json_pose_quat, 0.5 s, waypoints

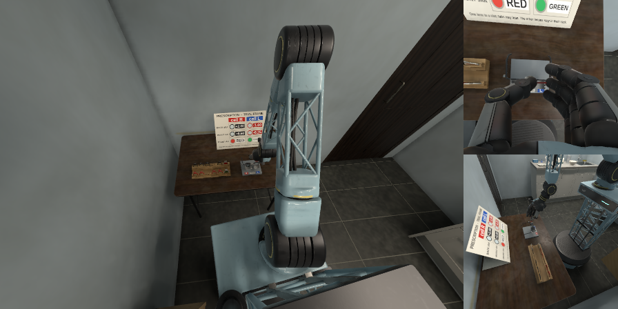R 606 -129 173, 49 -11 -87, -13 -99 5, 16, tips 0 -20 175, 30 16 177, 0 19 178, -30 16 177. Camera 14 187 1022, 61 -13 -79, -21 -98 0
{"arm": {"position": [0.606, -0.129, 0.173], "rotation": [0.040, 0.965, -0.056, 0.254], "gripper": 0.016, "thumb": [0.000, -0.020, 0.175], "index": [0.030, 0.016, 0.177], "middle": [0.000, 0.019, 0.178], "ring": [-0.030, 0.016, 0.177]}}

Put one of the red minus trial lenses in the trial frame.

{"arm": {"position": [0.606, -0.129, 0.163], "rotation": [0.042, 0.963, -0.061, 0.258], "gripper": 0.001, "thumb": [0.000, -0.017, 0.175], "middle": [0.000, 0.015, 0.177], "ring": [-0.030, 0.017, 0.178]}}
